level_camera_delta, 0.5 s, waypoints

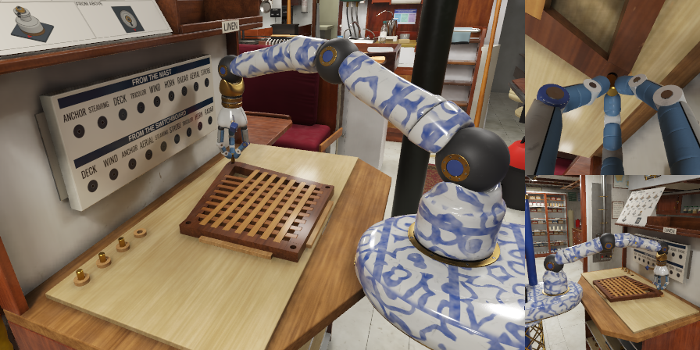R -101 418 1036, -5 100 2, -92 -5 38, 7, tips 0 -12 146, 10 6 146, -10 6 147. Base. Camera 487, -1 43 90, 100 2 0

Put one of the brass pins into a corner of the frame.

R500508500500500500493t500509496i490493494m510493494
